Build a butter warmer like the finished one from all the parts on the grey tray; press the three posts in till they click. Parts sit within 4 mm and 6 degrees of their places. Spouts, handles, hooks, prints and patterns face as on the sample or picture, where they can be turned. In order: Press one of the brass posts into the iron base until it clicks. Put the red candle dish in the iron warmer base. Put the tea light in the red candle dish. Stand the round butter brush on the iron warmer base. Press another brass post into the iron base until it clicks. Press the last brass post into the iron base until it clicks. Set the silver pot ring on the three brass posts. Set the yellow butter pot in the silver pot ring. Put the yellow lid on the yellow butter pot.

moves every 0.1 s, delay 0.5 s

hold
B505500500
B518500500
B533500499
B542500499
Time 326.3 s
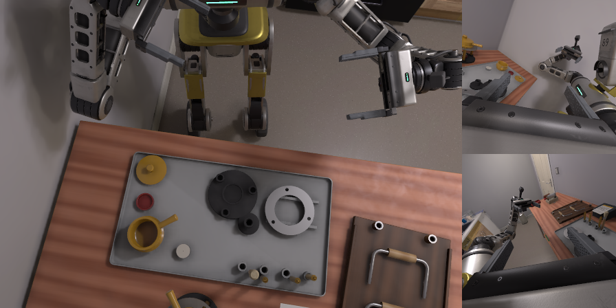C574 R485650359589529465461510409110e417697348 L560666339401507488486469594110e610716394

B541500500
B530500500
B513500500
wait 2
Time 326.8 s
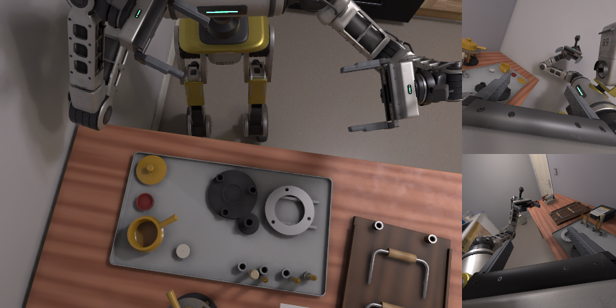C574 R485650349589529465460510409110e417697341 L560666329401507488486469594110e610716387

hold
hold
hold
hold
L499505492500498499460
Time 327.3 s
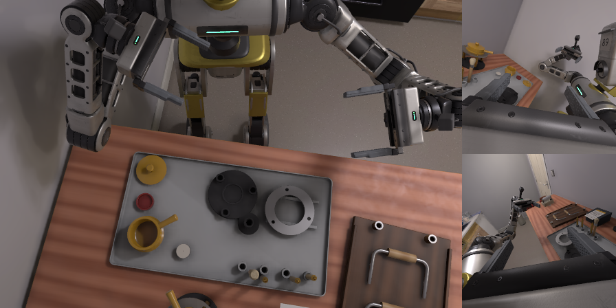C574 R485650339589529465461510409110e417697328 L560666319401507488487469594110e610716373

L497511482501496497460
L496517473501492494460
L495521466501489492460
L495523463501487491465
L495523462502486491500
